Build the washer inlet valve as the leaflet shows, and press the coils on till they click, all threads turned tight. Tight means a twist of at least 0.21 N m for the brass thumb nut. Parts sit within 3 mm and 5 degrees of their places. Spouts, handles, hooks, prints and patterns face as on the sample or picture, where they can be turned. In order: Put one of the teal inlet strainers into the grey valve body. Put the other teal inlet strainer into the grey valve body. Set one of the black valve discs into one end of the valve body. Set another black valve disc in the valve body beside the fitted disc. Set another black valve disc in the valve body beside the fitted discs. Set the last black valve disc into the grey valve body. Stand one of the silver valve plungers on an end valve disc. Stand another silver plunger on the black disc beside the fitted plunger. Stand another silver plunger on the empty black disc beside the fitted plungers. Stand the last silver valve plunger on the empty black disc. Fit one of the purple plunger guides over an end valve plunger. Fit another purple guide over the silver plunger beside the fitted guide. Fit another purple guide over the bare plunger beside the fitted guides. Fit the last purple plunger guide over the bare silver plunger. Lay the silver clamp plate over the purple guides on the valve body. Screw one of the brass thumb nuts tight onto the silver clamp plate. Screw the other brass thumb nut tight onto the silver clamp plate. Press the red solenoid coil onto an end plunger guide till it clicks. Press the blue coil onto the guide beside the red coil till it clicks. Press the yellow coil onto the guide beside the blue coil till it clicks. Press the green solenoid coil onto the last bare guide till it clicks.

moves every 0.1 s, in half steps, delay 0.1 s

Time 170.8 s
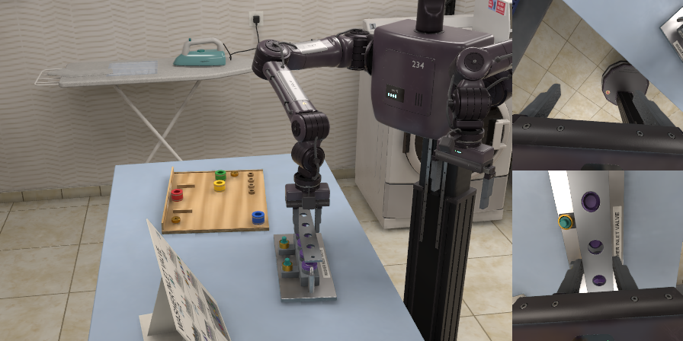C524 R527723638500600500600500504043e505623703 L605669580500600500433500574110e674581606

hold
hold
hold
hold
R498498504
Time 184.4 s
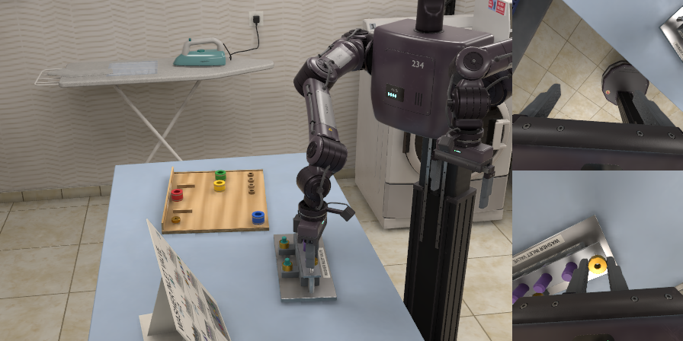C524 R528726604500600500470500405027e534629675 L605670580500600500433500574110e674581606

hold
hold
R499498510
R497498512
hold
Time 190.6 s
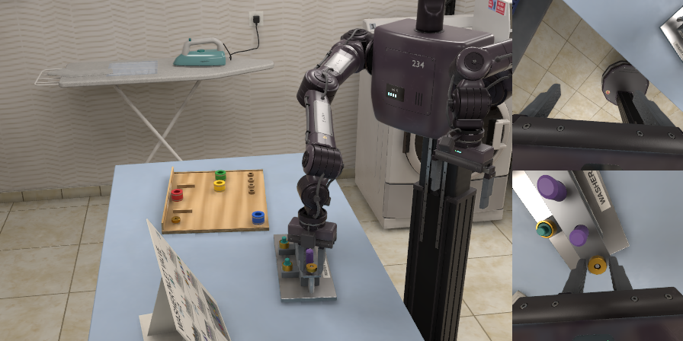C524 R528731605500600500599500486034e535636675 L605670580500600500433500574110e674580606

R502498506500396500500
R502498506498396500500
R502498506500396500500e508494494
R500498506500396500500e510504495
R502498504500396500500e510506495
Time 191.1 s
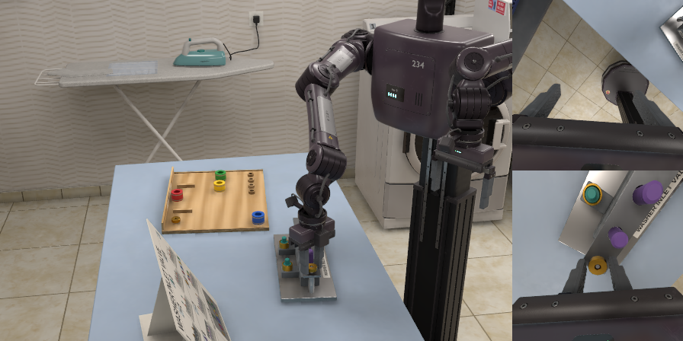C524 R528731605500600500565500576034e535632675 L605670580500600500433500574110e674581606

R500498506500396500500e508504494
R502498506498396500500e504506496
R500498504498396500500e504506496
R500500506500396500500e510506499
R502498506500396500500e508508494
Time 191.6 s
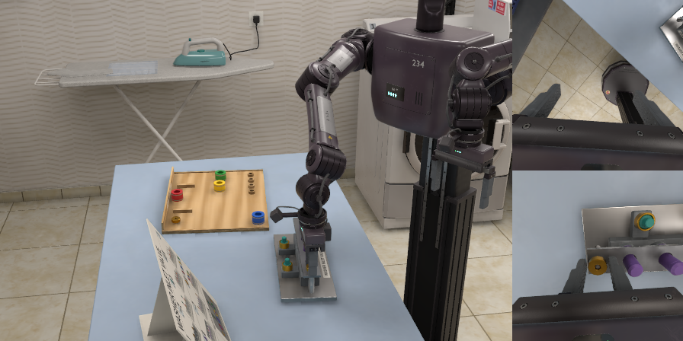C524 R528731605500600500472500596034e535632675 L605670580500600500433500574110e674581606

R500496504500396500500e510506497
R502500506500396500500e508504494
R502498506500396500500e508502494
R500496506498396500500e504504498
R502498504498396500500e504508498
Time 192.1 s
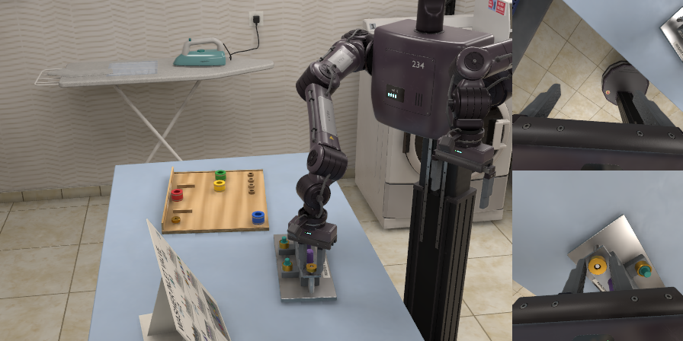C524 R528731605500600500404500529034e535632675 L605669580500600500433500574110e674580606

R500500506500396500500e508508496
R502498506500394500500e508506494
R502496504500394500500
R502498506500396500500e506502494
R502498506500396500500e504508496
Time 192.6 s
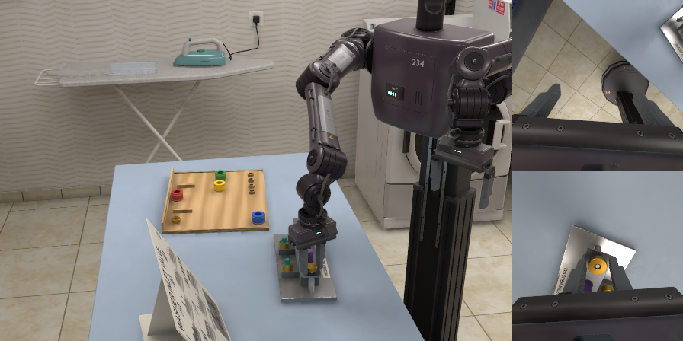C524 R528731605500600500425500434034e535631675 L606670580500600500433500574110e674580606

R500498506500396500500
R500498504500402500500
R502498506500416500500
R502496504500442500500
R500498506500474500500
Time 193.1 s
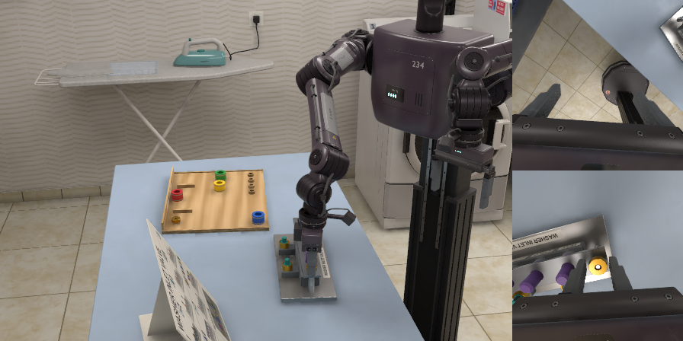C524 R528731605500600500496500400034e536627674 L605670580500600500433500574110e674581606

hold
hold
R502498504500502500482
hold
hold
hold
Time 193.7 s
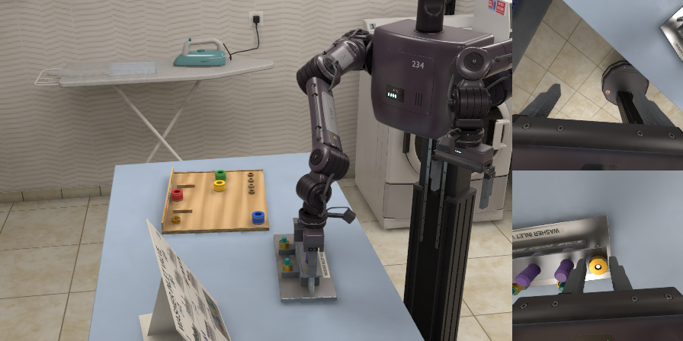C524 R528731605499600500499500400034e536627674 L605670580500600500433500574110e674581606

hold
hold
R502498506500516498500
R502498506500546500500
R502498506500574500500
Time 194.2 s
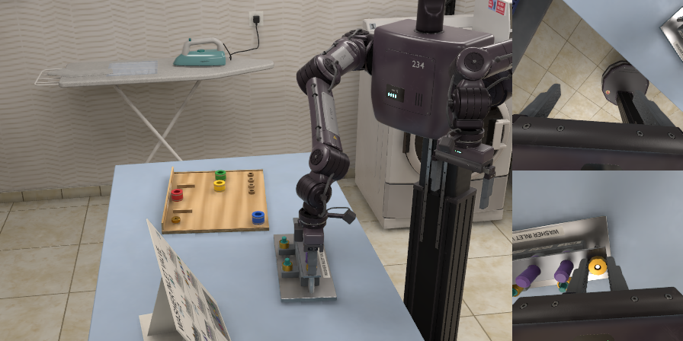C524 R528731605500600500489500401027e536628674 L605670580500600500433500574110e674581606

R502498506500592500500
R502498506500602500500
R502498506498604500500
R502498506498604500500
R502498506500604500500
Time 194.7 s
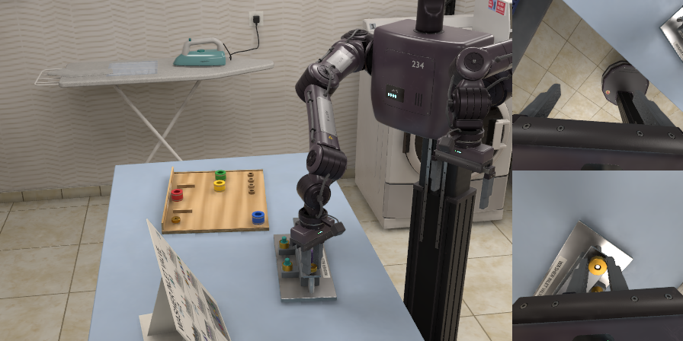C524 R528731605500600500415500448027e535634675 L605670580500600500433500574110e674581607

R502498506500604500500
R502498508500604500500
R502498508500604500500
R504498508500604500500e510510497
R504500508500604500500e510504495
